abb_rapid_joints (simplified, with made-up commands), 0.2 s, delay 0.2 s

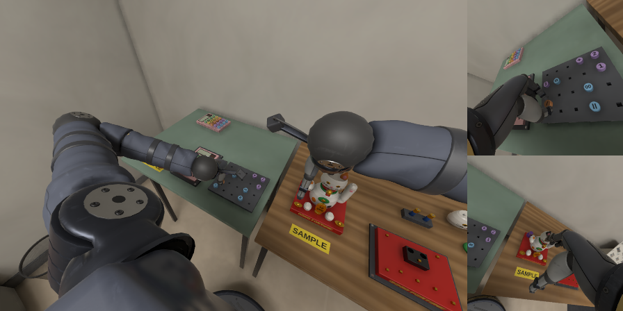R joints 107 5 -90 110 -109 95 -76, 433 85 270, 0 0 -100, 100 0 0, 96, tips 15 -12 123, 21 106 124, 4 106 125, -13 107 122, -28 104 102. L joints 58 86 -89 137 24 -73 99, 389 372 61, 2 2 -100, -85 -52 -3, 4, tips 15 -33 124, 15 -61 125, 6 -44 65, -10 -41 58, -21 -40 53. Torso joints 685. Base. Camera 111 56 601, 53 49 -69, 67 -74 0
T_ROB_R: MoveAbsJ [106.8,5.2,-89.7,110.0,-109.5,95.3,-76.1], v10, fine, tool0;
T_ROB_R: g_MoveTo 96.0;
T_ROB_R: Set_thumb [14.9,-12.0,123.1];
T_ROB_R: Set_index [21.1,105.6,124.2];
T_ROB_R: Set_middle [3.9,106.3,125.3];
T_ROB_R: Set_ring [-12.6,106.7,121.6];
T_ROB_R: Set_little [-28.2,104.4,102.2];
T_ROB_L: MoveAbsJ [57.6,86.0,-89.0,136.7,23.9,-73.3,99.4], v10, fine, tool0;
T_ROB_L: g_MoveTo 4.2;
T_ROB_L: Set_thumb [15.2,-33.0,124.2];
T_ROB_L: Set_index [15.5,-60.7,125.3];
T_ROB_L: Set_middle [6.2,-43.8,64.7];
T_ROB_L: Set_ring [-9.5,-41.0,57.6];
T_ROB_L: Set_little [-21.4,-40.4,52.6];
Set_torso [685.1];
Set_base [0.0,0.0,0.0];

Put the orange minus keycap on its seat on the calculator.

T_ROB_L: MoveAbsJ [55.9,97.3,-88.4,130.5,27.8,-46.2,77.9], v300, fine, tool0;
T_ROB_L: g_MoveTo 0.0;
T_ROB_L: Set_thumb [16.0,-47.1,119.4];
T_ROB_L: Set_index [17.7,-47.4,120.3];
T_ROB_L: Set_middle [6.2,-44.3,63.1];
T_ROB_L: Set_ring [-10.5,-42.1,56.4];
T_ROB_L: Set_little [-21.2,-40.8,52.1];
